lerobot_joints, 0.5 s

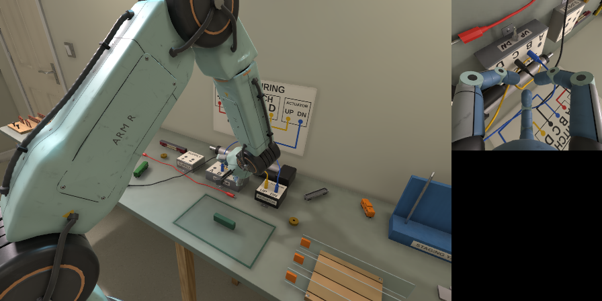R joints 14 30 118 97 45 -147, 533 42 951, 52 58 -62, 42 46 78, 25, tips 0 -20 133, 17 10 132, -18 11 132. Torso joints 284. Base. Camera -55 -287 1391, 74 45 -49, 53 -85 2
{"j1.pos": 13.8, "j2.pos": 30.0, "j3.pos": 117.8, "j4.pos": 96.6, "j5.pos": 45.3, "j6.pos": -146.9, "grip.pos": 18, "thumb_x.pos": 0.0, "thumb_y.pos": -20.1, "thumb_z.pos": 132.6, "index_x.pos": 17.2, "index_y.pos": 10.4, "index_z.pos": 132.3, "middle_x.pos": -18.4, "middle_y.pos": 10.6, "middle_z.pos": 132.3, "t1.pos": 283.6, "forward.pos": 0.0, "left.pos": 0.0, "turn_left.pos": 0.0}

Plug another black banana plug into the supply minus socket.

{"j1.pos": 11.4, "j2.pos": 18.2, "j3.pos": 127.4, "j4.pos": 84.2, "j5.pos": 43.1, "j6.pos": -131.2, "grip.pos": 17, "thumb_x.pos": 0.0, "thumb_y.pos": -20.5, "thumb_z.pos": 132.4, "index_x.pos": 17.0, "index_y.pos": 9.7, "index_z.pos": 133.1, "middle_x.pos": -17.4, "middle_y.pos": 9.6, "middle_z.pos": 132.3, "t1.pos": 283.6, "forward.pos": 0.0, "left.pos": 0.0, "turn_left.pos": 0.0}
